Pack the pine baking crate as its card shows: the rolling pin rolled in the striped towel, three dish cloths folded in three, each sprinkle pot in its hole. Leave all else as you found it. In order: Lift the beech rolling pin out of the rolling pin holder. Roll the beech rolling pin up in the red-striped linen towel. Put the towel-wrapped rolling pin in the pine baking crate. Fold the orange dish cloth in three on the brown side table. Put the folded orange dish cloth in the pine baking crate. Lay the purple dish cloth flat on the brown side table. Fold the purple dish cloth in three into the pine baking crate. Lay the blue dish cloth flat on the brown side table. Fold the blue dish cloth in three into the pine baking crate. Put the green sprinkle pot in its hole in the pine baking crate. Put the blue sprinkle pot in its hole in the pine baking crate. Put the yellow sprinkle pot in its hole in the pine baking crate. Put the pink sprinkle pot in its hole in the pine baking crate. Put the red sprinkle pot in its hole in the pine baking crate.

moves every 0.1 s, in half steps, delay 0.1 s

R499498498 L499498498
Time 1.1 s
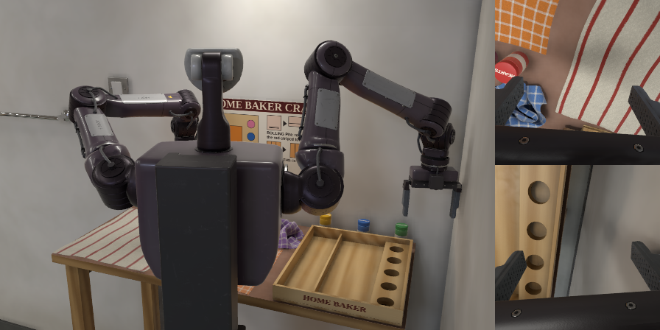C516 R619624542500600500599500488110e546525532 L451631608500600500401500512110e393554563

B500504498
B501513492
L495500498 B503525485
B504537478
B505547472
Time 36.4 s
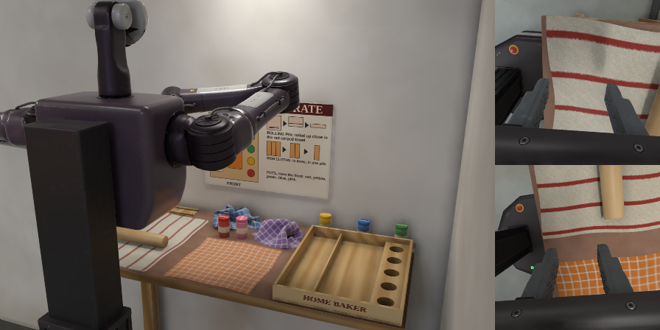C516 R435623570480598508541501591040e521544557 L369660585500600500538500592058e304566560

R540508486494496479500e478460498
R536506488495496483500e481466497
R530504490496498484500e484472498
R524502490496500489500e488480496
R517500493497500493500e492486497
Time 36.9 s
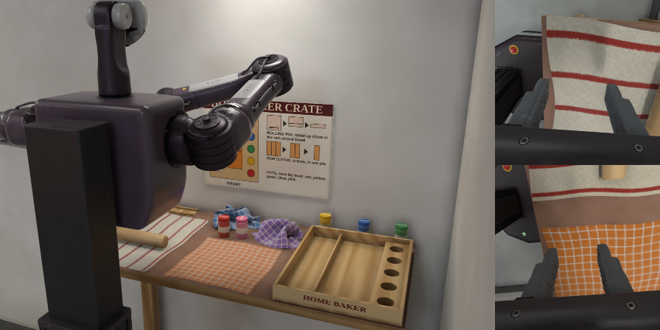C516 R445625567497600501538500592040e516533556 L369660585500600500538500592058e304566560

R511500496e495492498
Re498498501
hold
hold
hold
R495502498 L501498497500500500482
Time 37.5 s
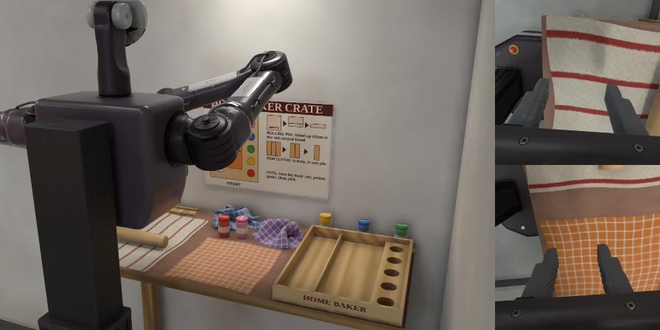C516 R446625567500600500538500592040e515531556 L369660585500600500538500592058e304566560

R488506496
R477514496
R469522497
R462528498
R458532497
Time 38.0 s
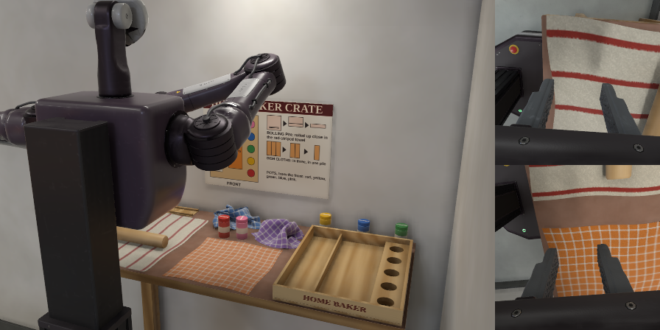C516 R441629567500600500538500592040e510533559 L369660585500600500538500592041e304566560

R460536497
R462538496
R464538495
R465538494
R468538496
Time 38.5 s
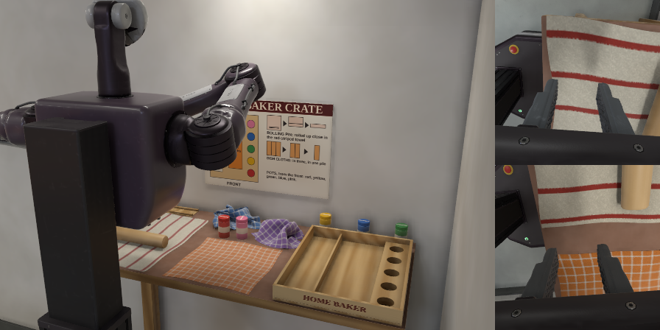C516 R430639567500600500538500592040e497540566 L369660585500600500538500592040e304566560

R471540497502500499500e455520512
R473542496
R474542495
R477542496 L501500497
R479544496 L501502497
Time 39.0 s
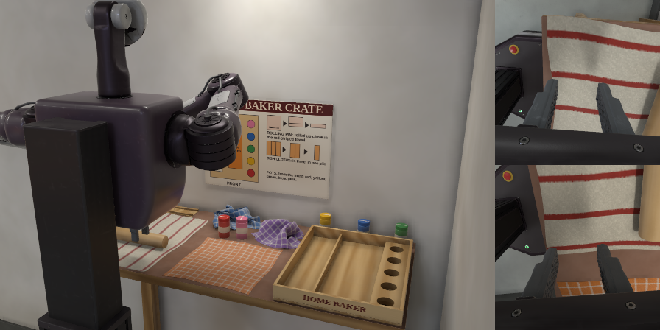C516 R421651566501600500538500592040e486547570 L369660585500600500538500592040e304566560

R481546495 L501512497
R483546496e476540505 L501522497
R486542497e491552506 L501528497
R490538496e495554504 L501528497
R496528495e496542500 L501520497
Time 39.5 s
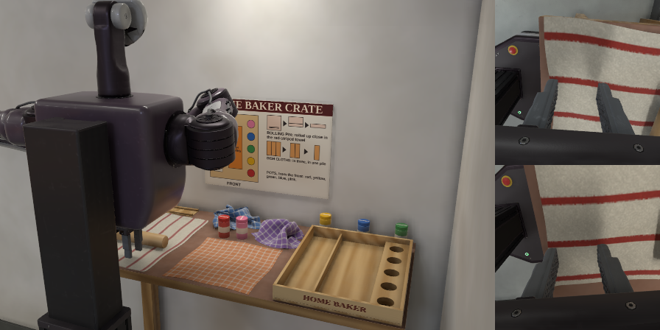C516 R416664566500600500538500592040e480558572 L368665585500600500538500592040e305566563

R499516496e500530500 L501510497
L500504496e501498504
hold
hold
hold
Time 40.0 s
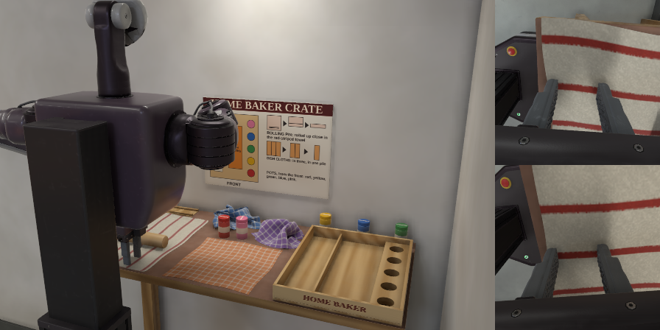C516 R415668566500600500538500592040e480564572 L368668584500600500538500592040e306565564

hold
R501500497 L501500497
R501502497 L501502497
L501504497
R501500497
R501502497 L502502499
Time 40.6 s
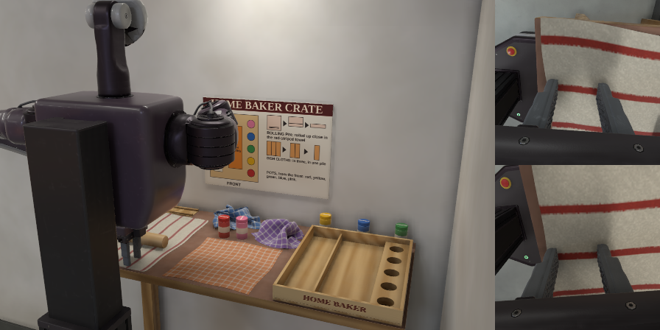C516 R415669566500600500538500592040e479565572 L368669584500600500538500592040e306565565

L502504499
L501504497
R501500497 L501502497
R501502497
hold
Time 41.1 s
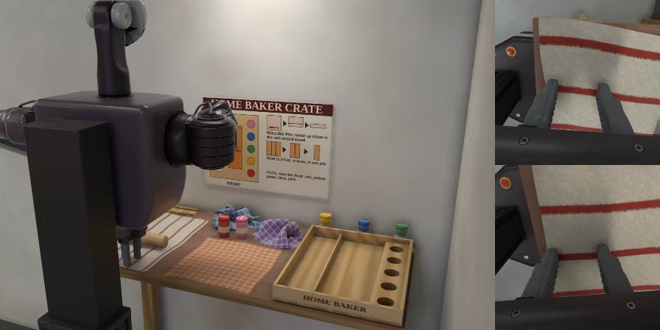C516 R415669566500600500538500592040e479565572 L369670585500600500538500592040e306565566

hold
R499502498
hold
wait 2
R502500499500500500495 L501502497500500500495
R503500503 L503502501
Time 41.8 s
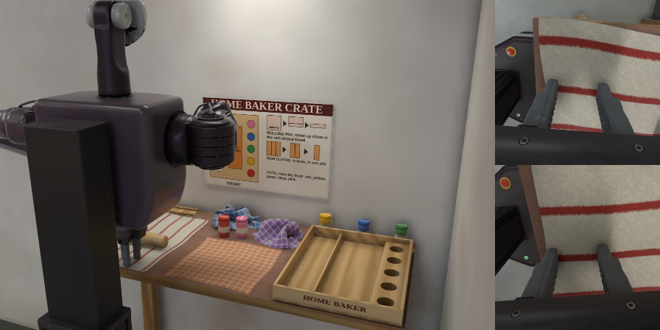C516 R415670566500600500538500592040e479565572 L369670585500600500538500592040e306565566

R504502505 L504502505
R505502507 L505502507
R505502507500500500495 L505502507502500499495
R505502507 L503504507
R505502507502500499495 L503502507500500500495
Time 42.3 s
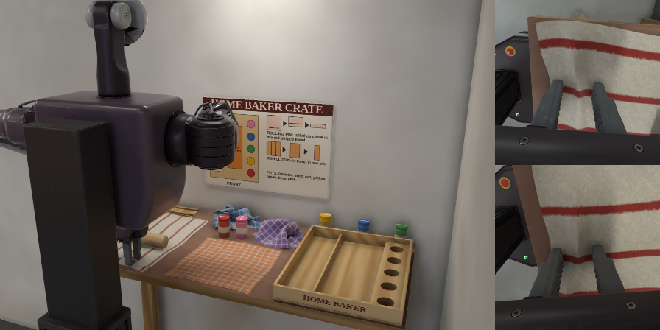C516 R415670567500600499538500592030e480565572 L369670586500600500538500592030e307565567

R505502507 L504502509
R505504507500500500495 L503502507502500499495
R505504507 L503502507
R504502505502500499495 L504502505501500502495
hold
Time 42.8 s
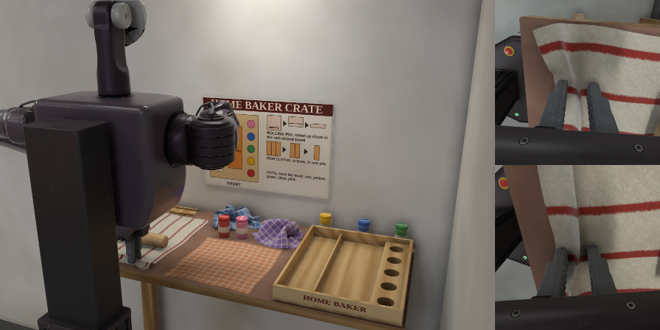C516 R416670569500600499538501593020e481565572 L370670587500600500538500592021e307565569

R503504501502500499495 L503504501502500499495
hold
R502504499500500500497 L500504500500498500497
R502502499
R502502499500500500497 L501502502502500499497
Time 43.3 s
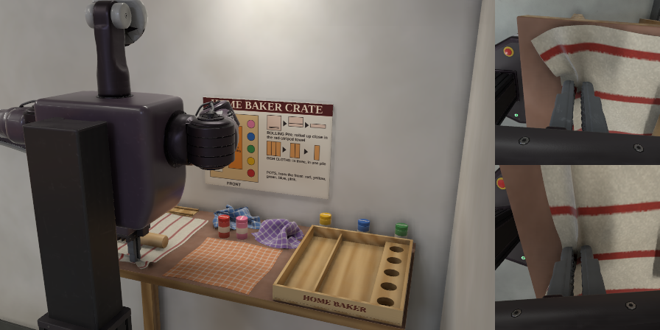C516 R416670569500600500538500593007e481565572 L370670588500600499538501592007e308565570

hold
hold
R501498497 L501500497
R501494497502500499497e506512500 L501494497500500500497
R503486497e504504500 L502484499
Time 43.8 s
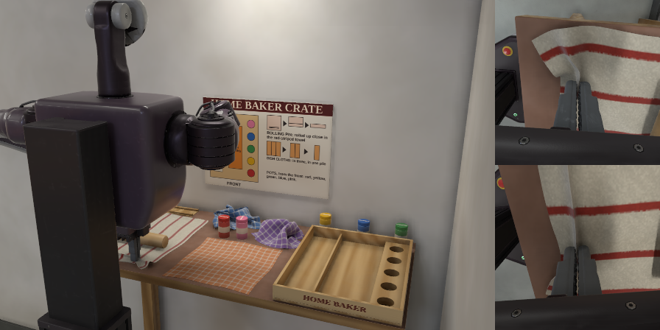C516 R416670570500600500538500593002e481565572 L370670588500600500538500592002e308565569

R504476499e504492500 L503474501
R504468500500502500504e509484501 L504470500501500502504
R505468502 L506468504
R504470505 L506468509500500500500
R504470509 L504468511
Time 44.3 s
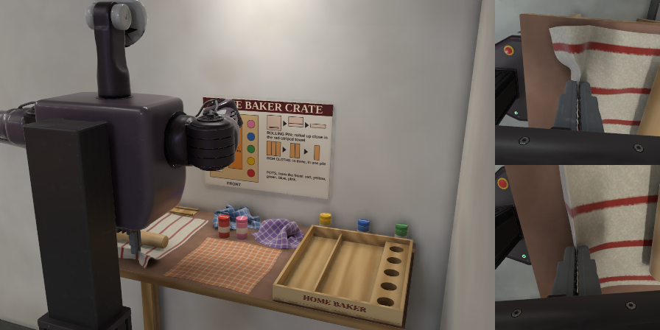C516 R417663570500600500539500592002e483563572 L371663589499600500538500592002e307566568

R507470512 L506470510
R509470516 L508472514
R509474518 L510472520
R510476520 L511476522
R509478522 L511478522
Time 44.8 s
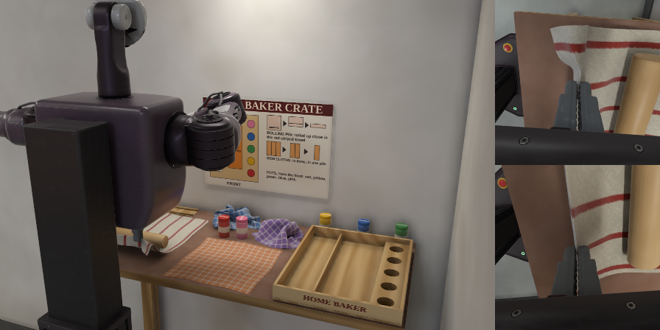C516 R419655575500600500539500592002e486559571 L372655594500600500538500592002e308565569

R509482522 L511480522
R512482523 L510482524
R513482527e503472497 L511484528
R514486529 L514486529
R511490528 L513488527
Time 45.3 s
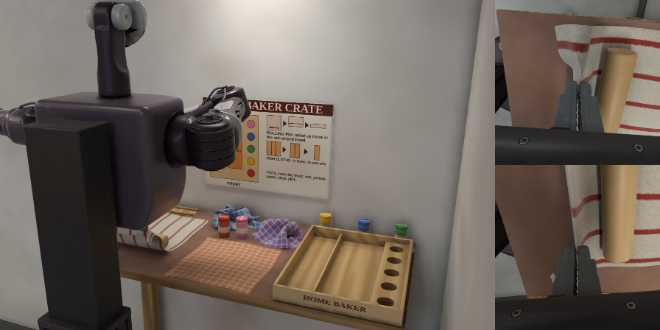C516 R422650582500600500539500592002e489554571 L375650601500600500538500592002e310563575

R513494527 L511492528
R513496527 L513496527
R514500529 L514500529
R514504529 L512504530
R512508530 L512508530
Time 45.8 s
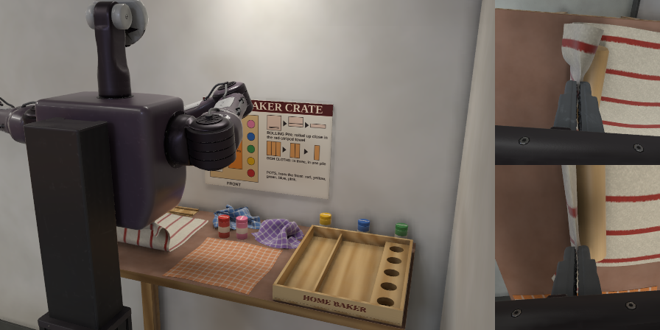C516 R425649591500600500538500592002e490552570 L379649610500600500538500592002e315562581

R511510528 L513510527
R512514523 L512512523
R510516520 L510514520
R509520516 L509520516
R508524514 L506524515
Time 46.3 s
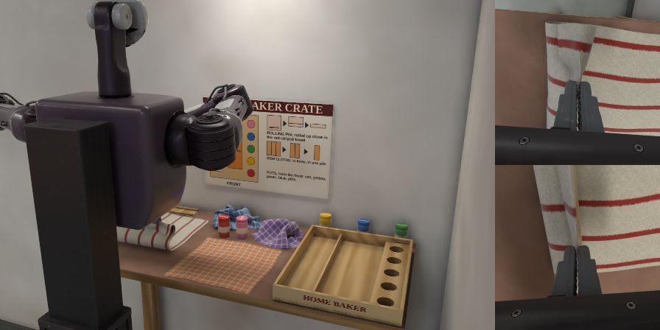C516 R428652599500600500539500592002e490554571 L382652618500600500538501592002e319562587

R506524510 L504524511
R505522507 L506522509
R503518503e490506502 L503518503
R503510501 L503510501
R502504499
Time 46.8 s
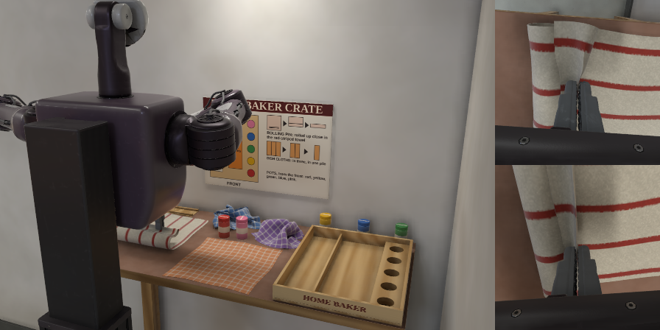C516 R430659602500600500538500592002e489557571 L383659621500600500538500592002e322563591

hold
hold
hold
R502498499500500500526 L502498499500500500526
R503496503 L503498501
R505496507 L505496507
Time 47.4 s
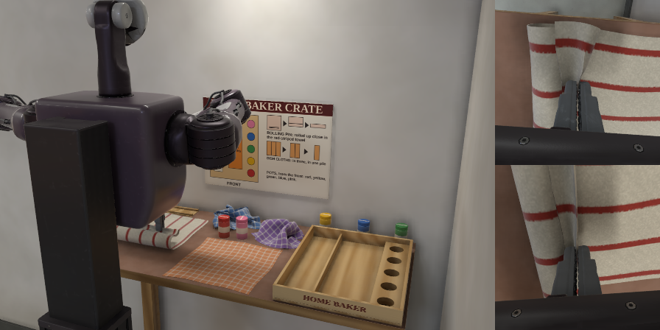C516 R430660602500600500539500592002e488557571 L383660621500600500538500592002e323563591

R506494510 L506494510
R508494514 L507492512
R508494514 L508492514
R508494514 L508492514
R508492514 L508492514
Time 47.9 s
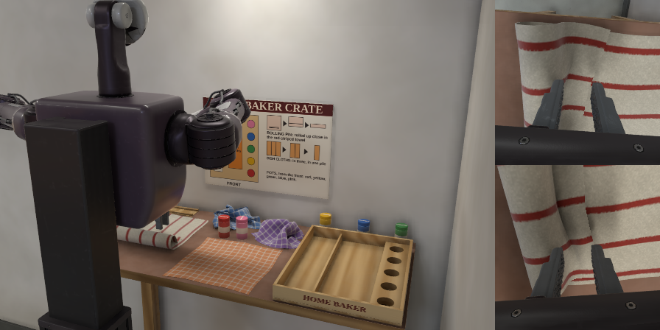C516 R431659606500600500539500592028e488557571 L385659625500600500538500592028e325563593

R506492510 L505492513
R506492509 L504492509
R503490507 L505490507
R502488506 L504488505
R503486503 L504486505
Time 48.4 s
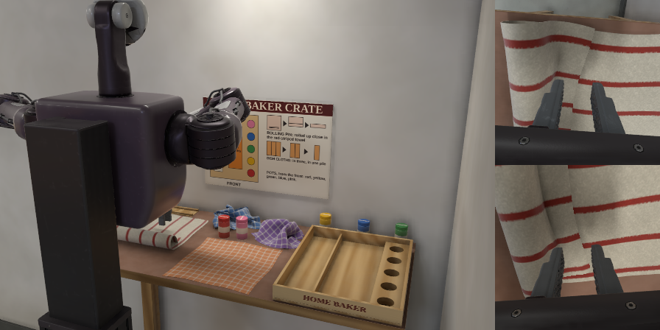C516 R433657610500600500538500592028e488556571 L386657629500600500538500592028e327562595

R503484503 L503484503
R503482503 L503480503
R505480502 L503480501
R504478500 L503480501
R502480499 L502478499
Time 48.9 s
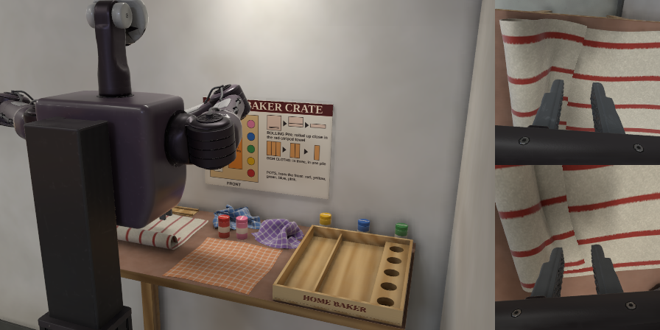C516 R433652612500600500539500592028e488553571 L387653630500600500538500592028e327561595

R501484497 L501482497
R501490497 L501490497e501490502
R501494497 L501494497
hold
hold
